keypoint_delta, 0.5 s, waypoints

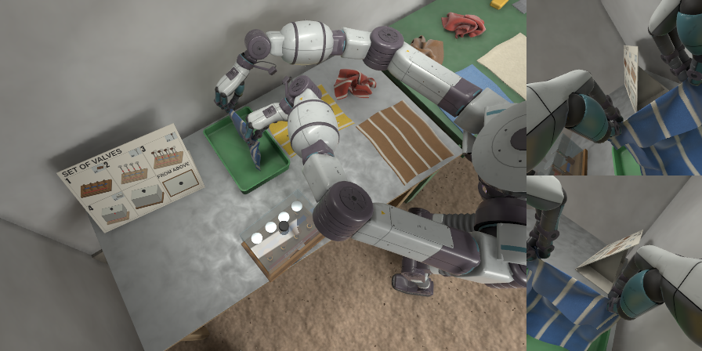R -196 1062 777, -18 97 -15, -79 -24 -56, 0, tips 21 47 153, 26 66 155, 6 62 155. L -106 1060 638, -35 92 -17, 82 39 41, 0, tips 20 -49 154, 31 -64 156, 6 -62 154. Base. Camera 1268, -6 91 42, 100 6 0

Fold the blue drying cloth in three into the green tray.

R520485515t505531487i503479490m501489494 L524485515502500500502500500t505469487i497523490m500509495 B500500500
